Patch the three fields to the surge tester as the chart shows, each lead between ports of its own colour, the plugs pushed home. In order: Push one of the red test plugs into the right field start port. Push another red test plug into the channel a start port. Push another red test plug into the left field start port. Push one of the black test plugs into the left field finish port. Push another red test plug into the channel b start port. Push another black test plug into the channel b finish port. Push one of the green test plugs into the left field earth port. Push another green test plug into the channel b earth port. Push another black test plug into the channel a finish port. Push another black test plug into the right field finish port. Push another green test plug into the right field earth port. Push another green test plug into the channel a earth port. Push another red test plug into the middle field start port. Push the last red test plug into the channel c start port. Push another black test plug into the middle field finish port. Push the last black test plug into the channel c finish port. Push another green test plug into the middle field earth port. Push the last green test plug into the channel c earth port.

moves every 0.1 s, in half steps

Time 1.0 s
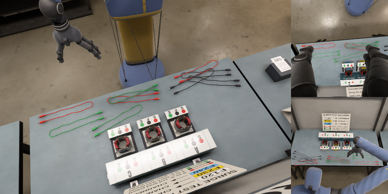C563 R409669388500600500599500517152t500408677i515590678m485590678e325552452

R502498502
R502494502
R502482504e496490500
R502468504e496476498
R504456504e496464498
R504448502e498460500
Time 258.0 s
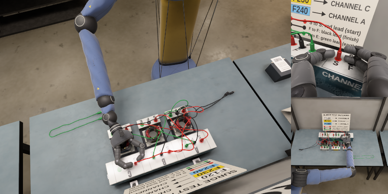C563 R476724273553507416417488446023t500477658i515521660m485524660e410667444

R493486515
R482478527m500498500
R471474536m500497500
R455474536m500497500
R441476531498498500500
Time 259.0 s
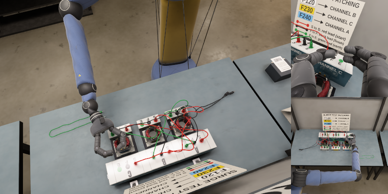C563 R455707284556508417422472445021t500478659i515521660m485521660e392650456

R504380526468480572500e455392510
R513410537467474582500
R530450551469468588500
R557482563469460588500
R580496573467452584500
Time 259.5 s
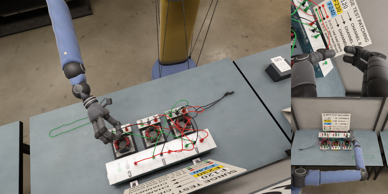C563 R459689293561526425472419449021t500478659i515521660m485521660e382626461

R600504579470448574500e497458492
R610506579473448564500
R614508576475448554500
R616510572476448546500
R619510570477448540500
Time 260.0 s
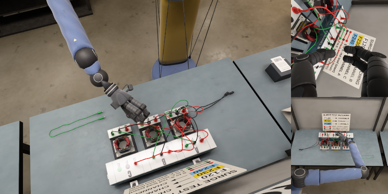C563 R489692316569549447548414484021t500478659i515521660m485521660e382619458

R621510568477448536500e526490452
R621510568477448534500
R623508566477448532500
R621510566480446528500
R621508564478446528500e548492430
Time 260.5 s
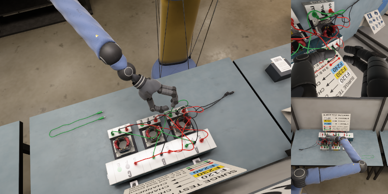C563 R521696334572561469569435531021t500478659i515521660m485521660e391617444

R621510564476446526500e557488422
R623510562476444526500e567488415
R621512562476442526500e578488410
R621514560476440526500e588484407
R621520560476438528500e602480402
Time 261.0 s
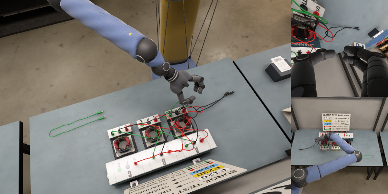C563 R554700351567574490552463577021t500478659i515521660m485521660e409613422

R619528560476438528500e614480403
R614536558478438528500e622496410
R606542551478440526500e629524418
R596552548480442526500e633522427
R591554544482444525500
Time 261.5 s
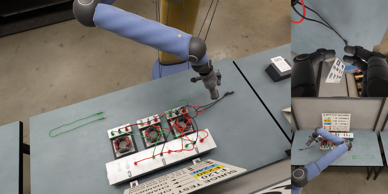C563 R583712366548588506504490599021t500478659i515521660m485521660e443614398

R585560539484446525500
R577564538484448525500
R573568536484448525500
R564574531486448525500
R552578524486446527500
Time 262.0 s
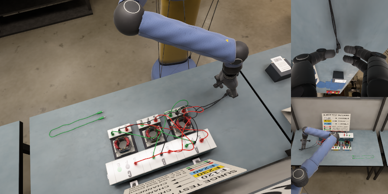C563 R602729375525596511460500592021t500478659i515521660m485521660e483613385

R539574519488452525500e642498486
R523558512490464519500
R510538505493478513500
R502518504497490508500
hold
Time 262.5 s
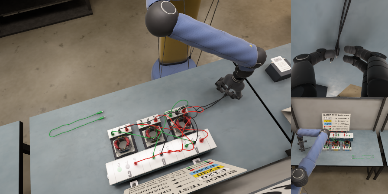C563 R608745378504600509431496573021t500478659i515521660m485521660e507613383

hold
hold
hold
hold
R502500502
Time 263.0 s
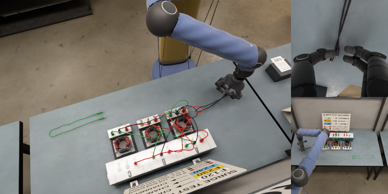C563 R608745378504600509431496573021t500478659i515521660m485521660e507613383

R502500502
hold
hold
R509504511498500500500
R517510517
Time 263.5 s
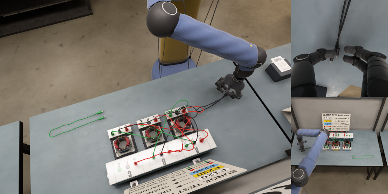C563 R609746378504600508431497573021t500478659i515521660m485521660e508614383

R513512515498500502500
R505510508
R497506508
R493500511
R491496515
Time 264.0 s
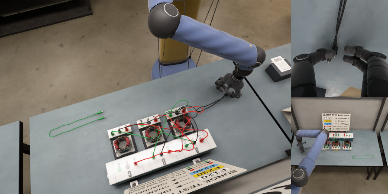C563 R609749381503600508432497573021t500478659i515521660m485521660e509616384

R493496517
R495498512
R497498508
R500494504
R504484500
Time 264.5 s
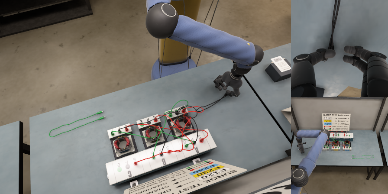C563 R608748383503600508431497573021t500478659i515521660m485521660e507616384

R504470498498496498500
R500460498496492496500
R497470490493488493500
R496490482493484491500
R497512486496488496500
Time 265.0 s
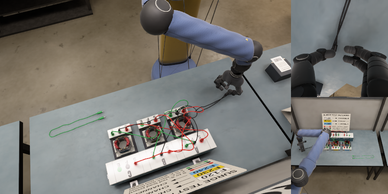C563 R607742380508600503425504566021t500478659i515521660m485521660e502611383

R500520496
R504514502
R502504502
hold
hold
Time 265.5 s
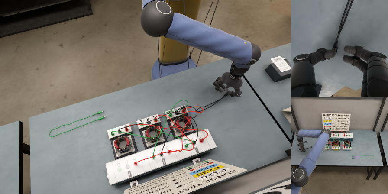C563 R607745380508600503424504565021t500478659i515521660m485521660e503613383

hold
hold
R514502503505514506500
R524508504511524511500
R522514502509516507500
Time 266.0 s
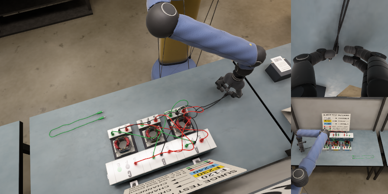C563 R610747380504600508431497573021t500478659i515521660m485521660e508615383

R510514499
R500512502e508508501
R498510504e506506500
R497506508e500504500
R495502512e496504500
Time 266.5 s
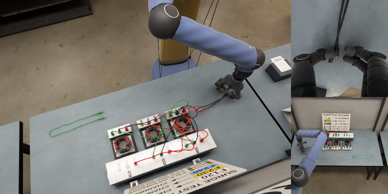C563 R610750380504600509432496573021t500478658i515521660m485521660e509617384

R493496513e494504500
R493496515
R495498514
R495498508
R500492502
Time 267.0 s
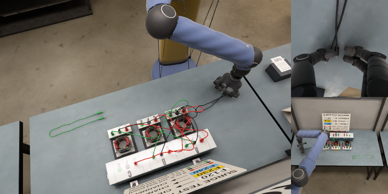C563 R608750383504600509432497573021t500478658i515521660m485521660e507617384

R502482500
R502466502498498500500
R502458500496494498500
R499466490493486493500
R495482484491482491500
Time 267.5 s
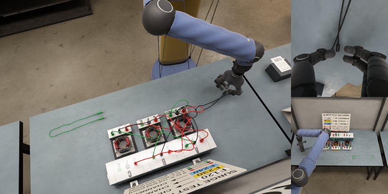C563 R608742381507600505427502568021t500478658i515521660m485521660e504612383

R495506490
R498520496
R504516500
hold
hold
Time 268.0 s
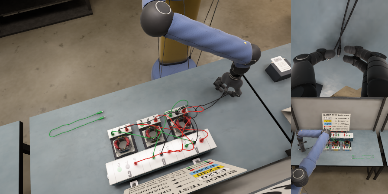C563 R607745380508600504425504566021t500478658i515521660m485521660e502613383

hold
R500498502
hold
hold
R500498502
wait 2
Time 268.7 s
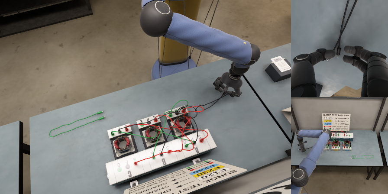C563 R607745380508600504425504566021t500478658i515521660m485521660e502613383

hold
R502510500500498502500
R504522498t500503499i500498499m500498499
R504526500t500501500i500499500m500499500
R502520500t500503498i500498499m500497499
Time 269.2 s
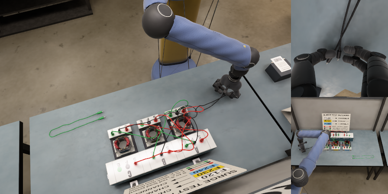C563 R607750379507600504424503565018t500479658i515520659m485520660e504615383

R502512502t500505498i500496499m500495499
R502508504t500500501i500500501m500500501
Rt500502500i500498500m500499500
Rt500499501i500500501
Rt500502501i500497500m500496500
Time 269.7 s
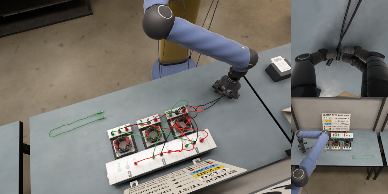C563 R607752379508600504424503565013t500482657i515518660m485517659e504617384

Rt500503502i500496501
Rt500504501i500496500m500496500
Ri500495500m500496500
Rt500504500i500495500m500496500
Rt500498500i500495500m500499500
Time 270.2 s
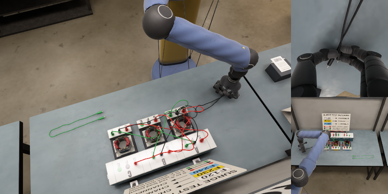C563 R607752379508600504424503565005t500485659i515512660m485513660e504617384

Ri500495500m500501500
Rt500502499i500498499m500498499
Rt500504499m500497499
R502494502
R502486502i500499499
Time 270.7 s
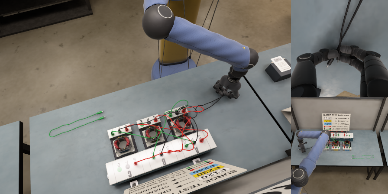C563 R607751379508600504424503565004t500485659i515511660m485512660e504617384

R502474502t500504498i500498498m500496499
R500466502t500505498i500497498
R500460502m500495498e496474498
R502460502t500506497i500496498
R502474502m500494497
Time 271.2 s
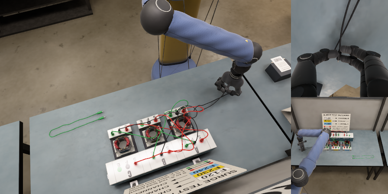C563 R607743379508600504424503565004t500486659i515510660m485512661e503611383

R502490500t500507496i500495498
hold
hold
Rt500508495i500495497m500493496
hold
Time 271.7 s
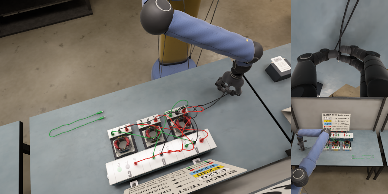C563 R607742379508600504424503565003t500486659i515510660m485512660e503610383

R502494504500502500500t500509495i500494497m500492496
R500476500503516490500m500491496
R494454496506536480500i500493497e417504505
R485438489510554471500t500510494e379496512
R481428482515564465500
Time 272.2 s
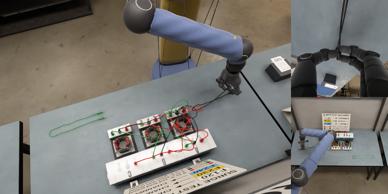C563 R606732377525597504449509585003t500486659i515509660m485512661e487609384

R476422474519568461500i500493496
R469422467523572462500
R463424461525574460500
R458422452530574458500e350542566
R448420446534576457500e355542574
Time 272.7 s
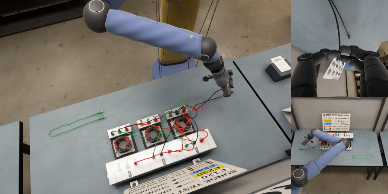C563 R598713367555584498509497600003t500486659i515509660m485512661e448618396

R439418441536576453500e360546585
R429420438538576451500e366548593
R421420433540572449500e380542594
R415426435543570447500e392540595
R409436436543566447500e402536596
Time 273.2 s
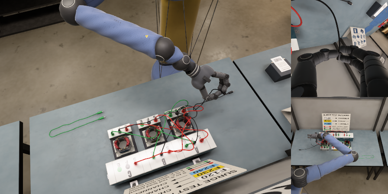C563 R576689347579556474559444558003t500486659i515509660m485512661e415627419

R401448440545564446500e412536597
R390464445549562444500e420534598
R384482452551558442500e428530596
R379502462551556442500e436530595
R376520472551552444500e444526590
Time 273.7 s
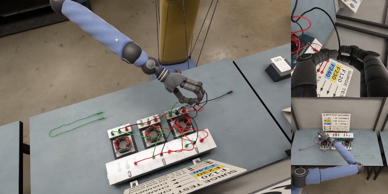C563 R548683334581535453539408498003t500486659i515509660m485512661e395634443

R375534482549548444500e449518586
R377540488549546444500e455514581
R378546496549544442500e462512575
R380552500547544438500e468512568
R385564503548542434500
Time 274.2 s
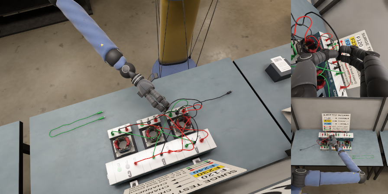C563 R511696330570520431471420447003t500486659i515509660m485512661e383637464

R397578506546538434500
R415596505544534433500
R437610505542532435500
R458618502537528439500
R476608502529524444500e536586503
